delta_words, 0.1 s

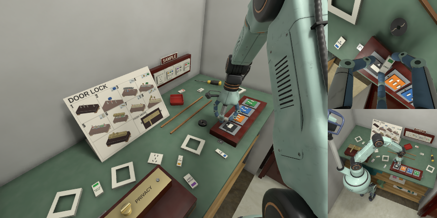R 254 472 539, -7 99 -9, 54 12 83, 47, tips 0 -26 145, 31 15 146, -31 15 146. Base. Camera 547, -4 60 80, 100 6 0

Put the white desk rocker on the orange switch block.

R right 54 down 1 away 17 cw 8 tipright 1 close 15t500500500i493499499m507499498 B500500500
